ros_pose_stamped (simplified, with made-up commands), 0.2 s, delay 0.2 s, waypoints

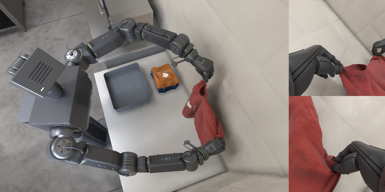R 779 -166 357, 64 32 -70, 63 31 71, 0, tips 11 34 105, 18 42 105, 1 41 106, -10 38 102, -23 40 92. L 698 83 551, 40 -34 -85, -65 55 -52, 0, tips 14 -38 105, 19 -45 106, 2 -39 106, -10 -38 102, -23 -40 91. Base. Camera 441 -277 1208, -4 40 -92, 100 -1 -5
right_pose: {position: {x: 0.7786, y: -0.1660, z: 0.3569}, orientation: {x: 0.486, y: 0.784, z: 0.329, w: 0.205}}
right_gripper: {position: 0.0000}
right_thumb: {thumb_x: 0.0109, thumb_y: 0.0336, thumb_z: 0.1050}
right_index: {index_x: 0.0178, index_y: 0.0416, index_z: 0.1053}
right_middle: {middle_x: 0.0014, middle_y: 0.0408, middle_z: 0.1064}
right_ring: {ring_x: -0.0101, ring_y: 0.0379, ring_z: 0.1025}
right_little: {little_x: -0.0227, little_y: 0.0399, little_z: 0.0919}
left_pose: {position: {x: 0.6981, y: 0.0825, z: 0.5512}, orientation: {x: -0.403, y: 0.874, z: -0.247, w: 0.114}}
left_gripper: {position: 0.0000}
left_thumb: {thumb_x: 0.0136, thumb_y: -0.0383, thumb_z: 0.1050}
left_index: {index_x: 0.0193, index_y: -0.0450, index_z: 0.1064}
left_middle: {middle_x: 0.0020, middle_y: -0.0387, middle_z: 0.1056}
left_ring: {ring_x: -0.0103, ring_y: -0.0381, ring_z: 0.1022}
left_little: {little_x: -0.0235, little_y: -0.0398, little_z: 0.0913}
base: {forward: 0.0000, left: 0.0000, turn_left: 0.000}

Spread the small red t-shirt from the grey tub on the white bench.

right_pose: {position: {x: 0.7891, y: -0.1643, z: 0.3566}, orientation: {x: 0.488, y: 0.781, z: 0.330, w: 0.209}}
right_thumb: {thumb_x: 0.0151, thumb_y: 0.0594, thumb_z: 0.0930}
right_index: {index_x: 0.0158, index_y: 0.0265, index_z: 0.0982}
right_middle: {middle_x: 0.0039, middle_y: 0.0323, middle_z: 0.1016}
right_ring: {ring_x: -0.0101, ring_y: 0.0386, ring_z: 0.1024}
right_little: {little_x: -0.0231, little_y: 0.0402, little_z: 0.0919}
left_pose: {position: {x: 0.7085, y: 0.0863, z: 0.5528}, orientation: {x: -0.405, y: 0.873, z: -0.248, w: 0.117}}
left_thumb: {thumb_x: 0.0159, thumb_y: -0.0636, thumb_z: 0.0931}
left_index: {index_x: 0.0165, index_y: -0.0277, index_z: 0.0986}
left_middle: {middle_x: 0.0038, middle_y: -0.0318, middle_z: 0.1016}
left_ring: {ring_x: -0.0103, ring_y: -0.0376, ring_z: 0.1022}
left_little: {little_x: -0.0234, little_y: -0.0406, little_z: 0.0913}
base: {forward: 0.0000, left: -0.0001, turn_left: 0.000}
